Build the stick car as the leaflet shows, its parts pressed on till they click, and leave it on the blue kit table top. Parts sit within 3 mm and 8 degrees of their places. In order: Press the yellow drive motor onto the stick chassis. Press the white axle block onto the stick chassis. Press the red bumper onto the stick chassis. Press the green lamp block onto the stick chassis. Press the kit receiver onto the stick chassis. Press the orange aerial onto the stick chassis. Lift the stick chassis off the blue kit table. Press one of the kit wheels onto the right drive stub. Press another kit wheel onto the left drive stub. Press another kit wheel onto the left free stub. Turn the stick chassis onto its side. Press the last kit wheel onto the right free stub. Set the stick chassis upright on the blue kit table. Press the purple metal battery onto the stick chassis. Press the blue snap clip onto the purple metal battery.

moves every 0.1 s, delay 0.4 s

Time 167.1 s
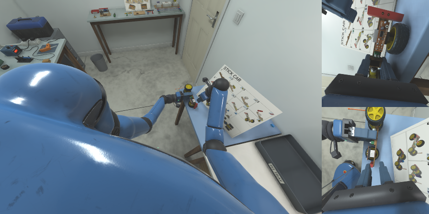C559 R570661358490595529589496546032e562636269 L561678384598500521500600500032e474646305

R536489463510511502500 L492474482462502488500
R537490464510512502500 L492475482460502488500
R537490464510512502500 L492478481460502488500
R536489464511511502500 L490483478460502489500
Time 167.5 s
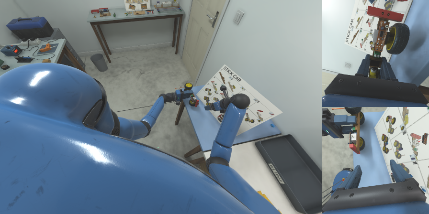C559 R586656342492589545595493530090e565645252 L560670381598498520506598479032e471649299

R536489464511511502500 L489489475460502490500
R538491464510511502500 L487497471459501490500
R539493466510511502500 L486504467459501491500
R541499469509511503500 L485509465459502492500
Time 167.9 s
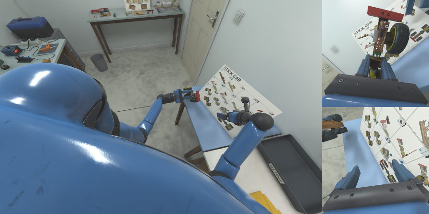C559 R604651324499579561599494509093e565651234 L556658372598493520520560423032e465652286

R543505473509511503500 L485513464459503492500
R546509476509510503500 L485515463459503492500
R547513479509510504500 L484514462459502493500
R548515484510510504500 L484514462459502493500
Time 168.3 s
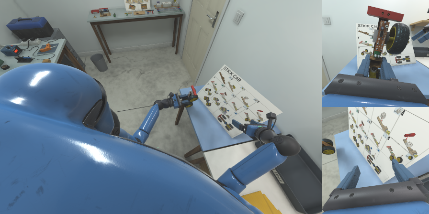C559 R622647309508568573600498491093e565652226 L550658358597493523523500403032e458653271

R549516489510511504500 L485514462460502492500
R549517499510512504500 L485514463460502492500
R546518510509511504500 L485513464461503493500
R537519526505509501500 L487512469466503494500
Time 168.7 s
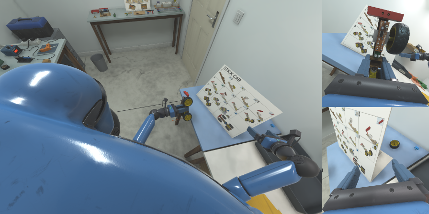C559 R642652299515558580597506477093e568652223 L543665341597497523517440422032e451652255

R527518539501506497500 L489509476473502495500
R519517546498504496500 L492506482481501497500
R514517549496503495500 L495504488487501498500
R512517550495502494500 L497503493492501499500
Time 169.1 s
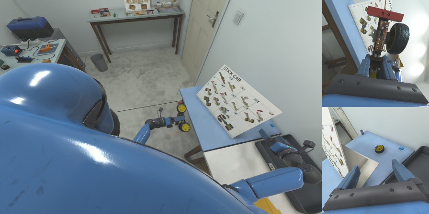C559 R663660300525548584591517463093e576650226 L536671325598499521505405470032e445648243

R512516549495501495500 L498502496495500499500
R511513544496501496500
R508511537496501496500
R505508527497501497500
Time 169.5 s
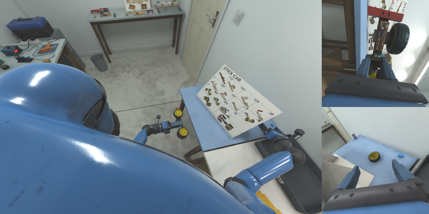C559 R671667317532548582590511458093e582647233 L533673318598500520501400495032e443646239

R502504518498501498500
R500502511
R500501506
R500501504500500499500
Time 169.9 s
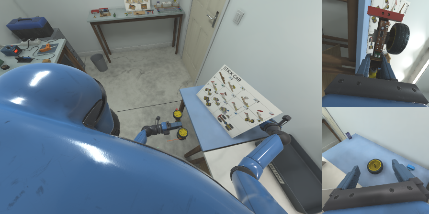C559 R676673336537551578590503456093e589641244 L533674317598500520500400500032e442645238

hold
hold
hold
hold
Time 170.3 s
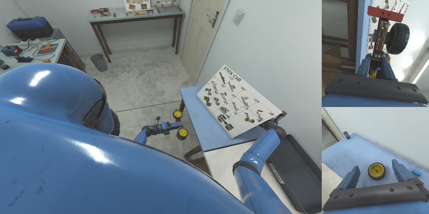C559 R678675341539551577589500455093e592638248 L533674317598500520500400500032e443645238

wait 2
R501507503
R502515505
R503518506
R502518505499500501500
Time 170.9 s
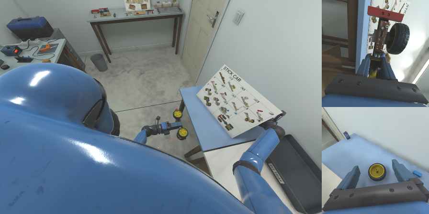C559 R677675341539551577589500455093e591638248 L533674317598500520500400500032e443645238

R502514504
R501510502500500500500
R501506501
R500504500
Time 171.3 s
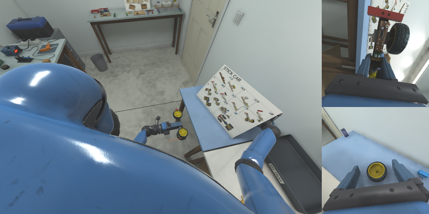C559 R678681344539551577589500455093e593636250 L533674317598500520500400500032e443645238

R500502500
hold
hold
R500500500500500500460
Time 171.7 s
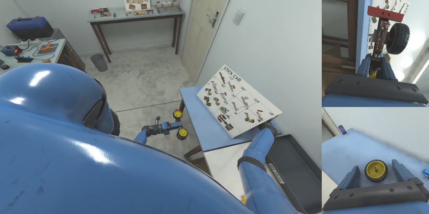C559 R679686345539552576589500455093e596634252 L533674317598500520500400500032e443645238

R500500500500500500460
R500499500500500500460
hold
hold
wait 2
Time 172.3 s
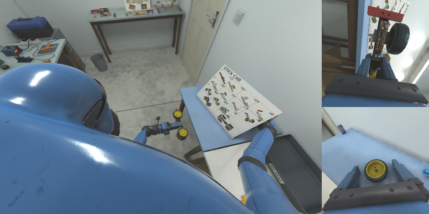C559 R679686345539552576589500455093e596634252 L533674317598500520500400500032e443645238

R500500499500500500460
R500500499500500500460
R499500500500500500490
R499500500500500500490
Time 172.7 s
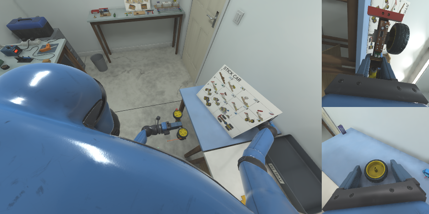C559 R679686345539552576589500455078e596634252 L533674317598500520500400500032e443645238

R500500500500500500490
hold
hold
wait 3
R499491498
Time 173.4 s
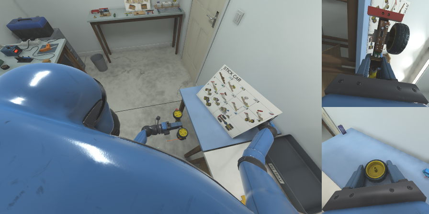C559 R679686345539552576589500455065e596634252 L533674317598500520500400500032e443645238

R498481495500499500500
R494475485500496499500
R490472473501493497500
R486473464502490496500
R484474458502488497500
R482474457501488497500
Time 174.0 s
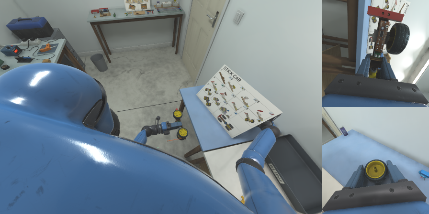C559 R678680343538552577590500456065e594635250 L533674317598500520500400500032e442645238

R480473459501489496500
R478473460502489497500 L500499500
R476472461501489498500
R475472461501490498500
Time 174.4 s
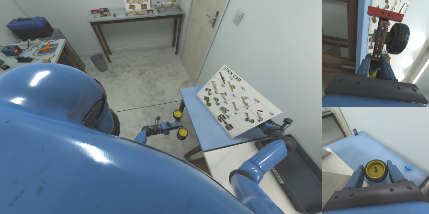C559 R672669326528549583595496470065e587643239 L533674317598500520500400500032e443645238

R472472465501490498500
R464473474501489498500
R456475486500488499500
R451482500499488500500
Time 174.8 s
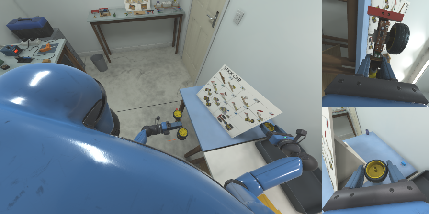C559 R662657308518547587598492485065e581648229 L533674317598500520500400500032e442645238

R449489512499488501500
R452499523500490501500
R456509531500493502500
R459514534499494502500
